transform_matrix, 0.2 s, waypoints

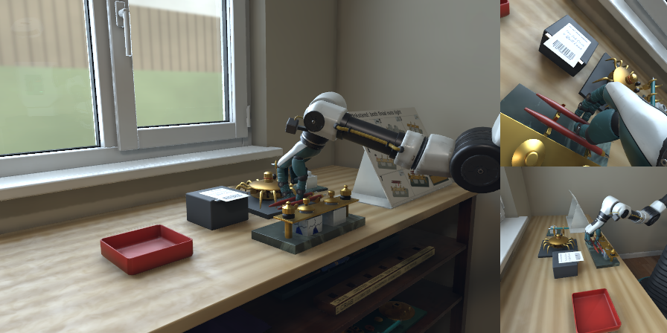R 579 -413 76, -11 6 -99, 87 -47 -12, 7, tips 15 36 125, 24 58 125, 6 58 125, -10 40 64, -21 39 58. Base. Camera 384 495 317, 32 -93 -18, -95 -32 -2
matrix: 0.478 0.872 -0.106 0.579 0.879 -0.474 0.060 -0.413 0.002 -0.122 -0.993 0.076; gripper: 0.007; thumb: 0.015 0.036 0.125; index: 0.024 0.058 0.125; middle: 0.006 0.058 0.125; ring: -0.010 0.040 0.064; little: -0.021 0.039 0.058
base: 0.000 0.000 0.000

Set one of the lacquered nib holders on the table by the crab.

matrix: 0.478 0.872 -0.106 0.579 0.878 -0.474 0.060 -0.415 0.002 -0.122 -0.993 0.094; gripper: 0.000; thumb: 0.016 0.045 0.122; index: 0.023 0.055 0.124; middle: 0.006 0.055 0.124; ring: -0.010 0.040 0.061; little: -0.020 0.040 0.055
